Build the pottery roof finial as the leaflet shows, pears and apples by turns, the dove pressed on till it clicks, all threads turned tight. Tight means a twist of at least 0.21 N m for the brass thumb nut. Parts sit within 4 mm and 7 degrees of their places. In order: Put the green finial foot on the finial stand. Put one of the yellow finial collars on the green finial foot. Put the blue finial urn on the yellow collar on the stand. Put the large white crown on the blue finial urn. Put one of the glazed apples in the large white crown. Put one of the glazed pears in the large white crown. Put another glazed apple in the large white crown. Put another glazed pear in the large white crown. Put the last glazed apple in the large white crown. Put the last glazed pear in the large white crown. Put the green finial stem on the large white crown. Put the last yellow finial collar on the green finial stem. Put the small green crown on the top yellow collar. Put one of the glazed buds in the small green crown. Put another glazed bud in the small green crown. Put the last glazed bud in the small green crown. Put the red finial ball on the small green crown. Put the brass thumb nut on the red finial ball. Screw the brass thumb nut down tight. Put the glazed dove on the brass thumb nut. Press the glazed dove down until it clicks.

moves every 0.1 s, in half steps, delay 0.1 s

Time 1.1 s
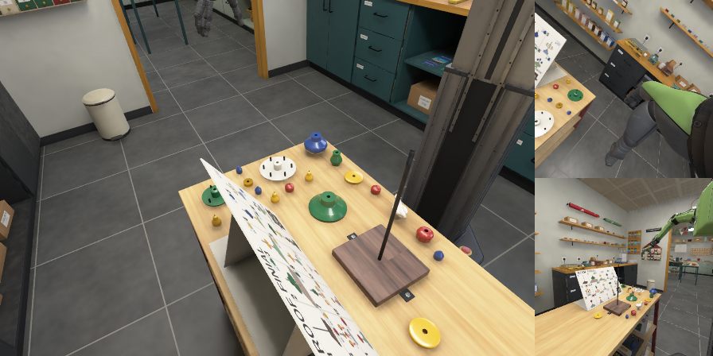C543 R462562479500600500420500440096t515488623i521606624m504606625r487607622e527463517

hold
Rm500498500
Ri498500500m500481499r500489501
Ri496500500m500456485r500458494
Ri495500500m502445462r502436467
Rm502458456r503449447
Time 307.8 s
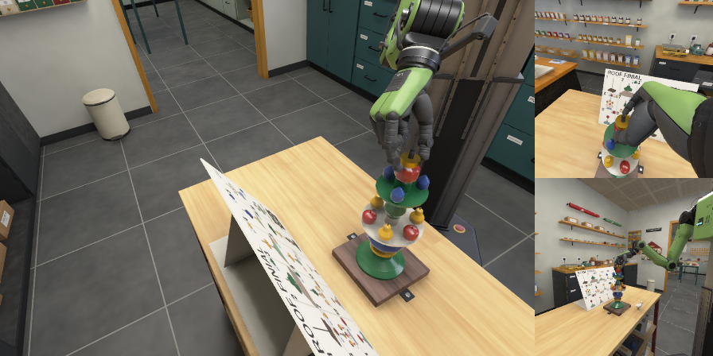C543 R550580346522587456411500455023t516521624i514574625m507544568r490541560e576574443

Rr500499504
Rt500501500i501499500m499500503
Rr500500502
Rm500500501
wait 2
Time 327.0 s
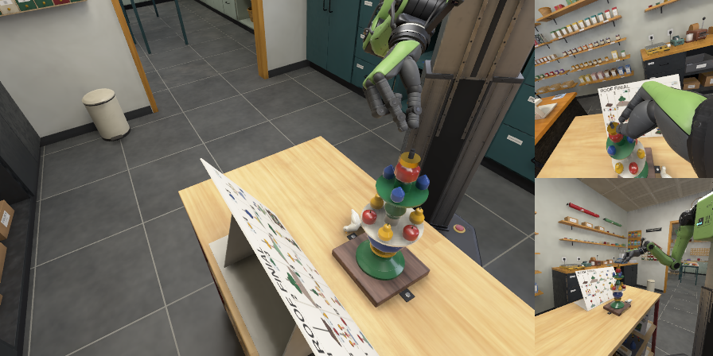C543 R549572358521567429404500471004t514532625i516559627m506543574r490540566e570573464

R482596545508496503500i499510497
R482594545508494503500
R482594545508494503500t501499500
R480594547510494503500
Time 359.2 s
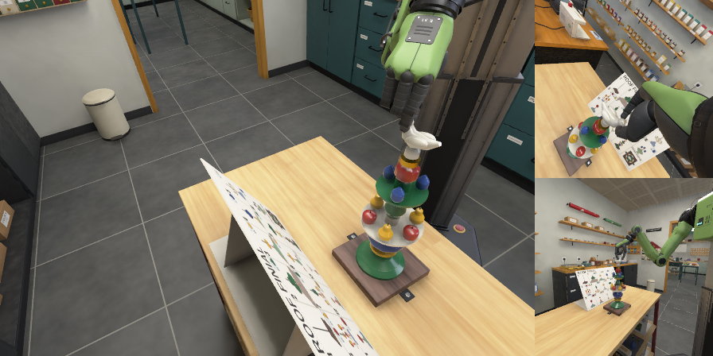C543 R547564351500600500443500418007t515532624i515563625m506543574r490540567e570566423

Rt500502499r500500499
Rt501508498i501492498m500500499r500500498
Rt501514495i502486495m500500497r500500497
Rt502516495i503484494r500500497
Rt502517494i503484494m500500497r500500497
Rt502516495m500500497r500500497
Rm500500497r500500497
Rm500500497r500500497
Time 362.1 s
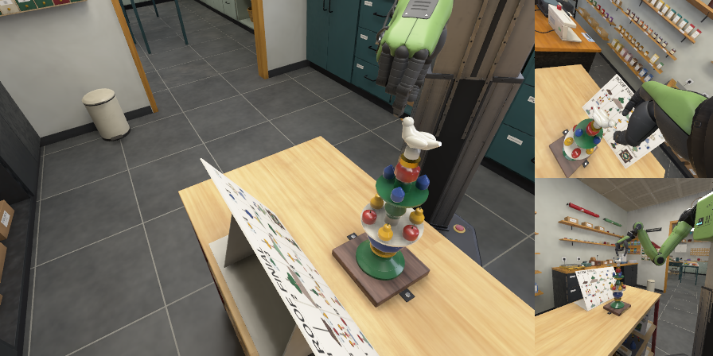C543 R544558354499600497437497423022t515522624i515572626m507544573r490540565e567564423

R465544570504530497500
R477546562506526497500
R485538549504520497500m499500501
R492524529502512500500
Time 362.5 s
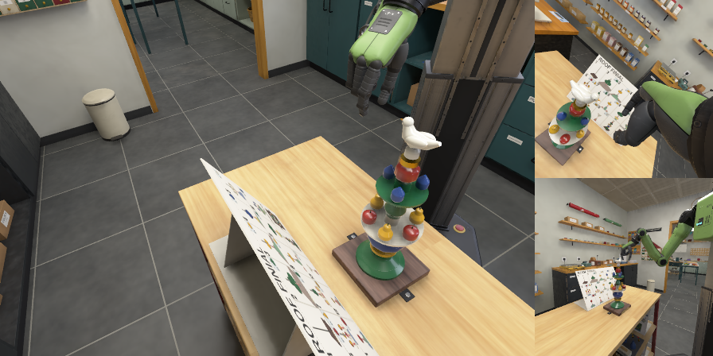C543 R538567368500600499422499437021t515521624i515572626m507543573r490540566e561567438

R496510513m500500501
hold
R500500500502500500500
hold
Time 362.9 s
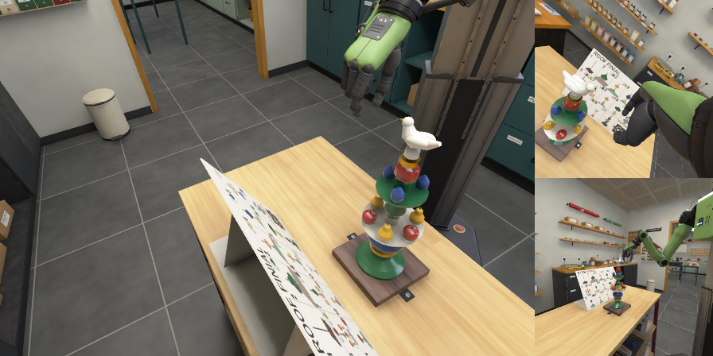C543 R537569371500600500420500440021t515521624i515572626m506543574r490540566e559568443

hold
hold
hold
hold
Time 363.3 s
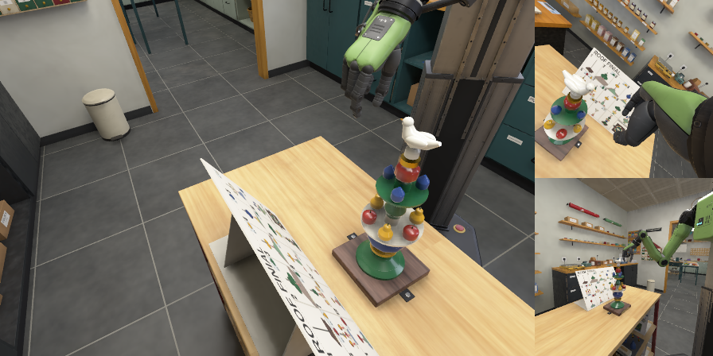C543 R537569371500600500420500440021t515521624i515572626m507543574r490540566e559568442

hold
hold
hold
hold
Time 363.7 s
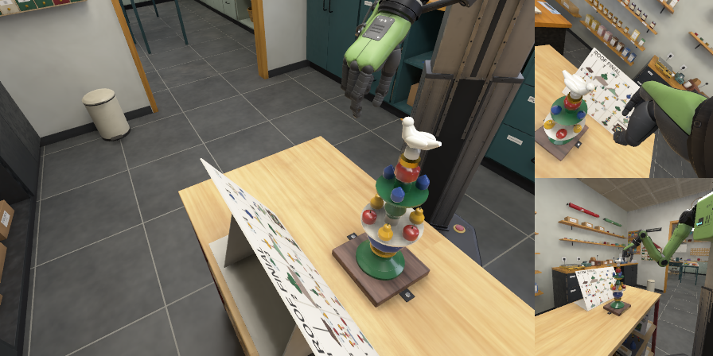C543 R537569371500600500420500440021t515521624i515572626m507543574r490540566e559568442

done
